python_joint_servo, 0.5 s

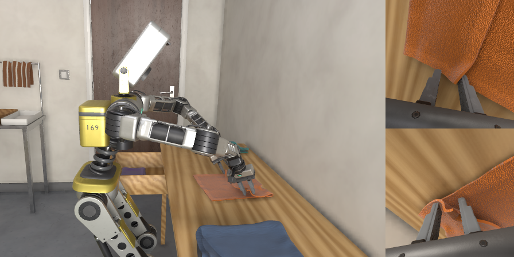R joints 84 21 -109 79 -119 52 6, 583 -80 801, 47 7 -88, -82 41 -40, 30. L joints 83 35 -108 94 53 -62 -7, 543 168 802, 46 7 -89, -88 -14 -46, 30. Torso joints 376. Base. Camera 171 -1209 1363, 13 96 -24, 99 -12 5
right.servo_j([1.466, 0.374, -1.905, 1.384, -2.077, 0.915, 0.110])
right.gripper.move(0.030)
left.servo_j([1.455, 0.613, -1.888, 1.643, 0.925, -1.083, -0.122])
left.gripper.move(0.030)
torso.move(0.376)
base.move(0.000, 0.000, 0.000)

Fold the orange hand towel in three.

right.servo_j([1.507, 0.418, -1.899, 1.487, -2.062, 0.962, 0.117])
right.gripper.move(0.034)
left.servo_j([1.486, 0.646, -1.876, 1.735, 0.933, -1.139, -0.093])
left.gripper.move(0.034)
